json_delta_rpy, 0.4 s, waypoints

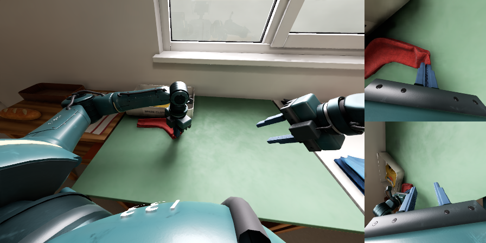R 418 -105 182, 33 48 -81, -37 -73 -58, 44. L 442 194 31, 4 9 -99, -44 -89 -10, 3. Base. Head 22 42. Camera 107 31 435, 69 28 -67, 38 -93 0

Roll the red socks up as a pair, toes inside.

{"right": {"position": {"x": 0.0, "y": 0.1, "z": -0.1}, "rotation": {"roll": -0.2, "pitch": 0.0, "yaw": 0.0}}, "left": {"position": {"x": 3.3, "y": 9.6, "z": 29.9}, "rotation": {"roll": -0.3, "pitch": 0.7, "yaw": -0.3}, "grip": 0.00}, "base": {"forward": 0.0, "left": -0.1, "turn_left": 0.0}, "head": {"pan": -0.1, "tilt": 0.0}}
